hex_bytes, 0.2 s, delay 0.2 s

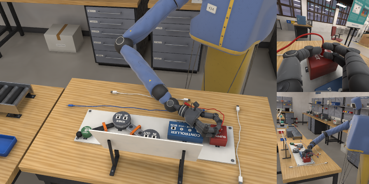R 341 948 743, 80 5 -59, -59 -7 -81, 2, tips 0 -15 160, 15 9 162, -15 12 161. Base. Camera 1028, -3 68 73, 100 5 0

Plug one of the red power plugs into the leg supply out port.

8007FB7F8800800800DCC80078482C80087C81C80086E81C800800800
